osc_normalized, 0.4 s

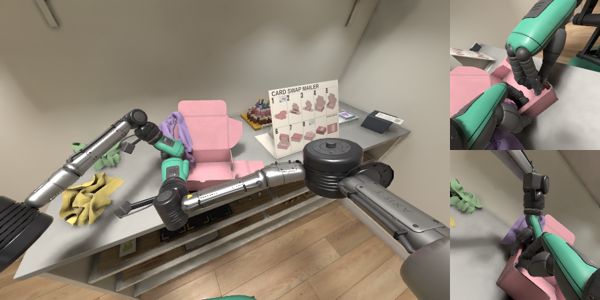R 496 124 82, 51 9 -85, 84 12 52, 0, tips 15 48 123, 22 53 126, 4 47 125, -13 47 122, -28 49 110. L 558 134 49, 2 7 -100, 11 99 8, 6, tips 16 -35 124, 24 -57 126, 6 -56 124, -10 -43 56, -22 -42 51. Base. Head -6 33. Camera 148 -9 488, 75 -8 -66, -10 -99 1

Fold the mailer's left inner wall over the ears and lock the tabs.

[-0.041, -0.120, 0.287, 0.004, -0.006, 0.010, 1.00, -0.003, -0.027, 0.011, 0.002, 0.022, 0.010, -0.001, 0.013, 0.004, 0.000, 0.025, 0.000, -0.001, 0.025, 0.000, 0.000, 0.000, 0.000, 0.000, 0.000, 0.000, 0.28, -0.009, 0.164, 0.021, 0.008, -0.126, 0.011, 0.002, -0.120, 0.015, 0.001, 0.013, 0.047, -0.001, 0.011, 0.031, 0.000, 0.000, 0.000, 0.000, 0.000]
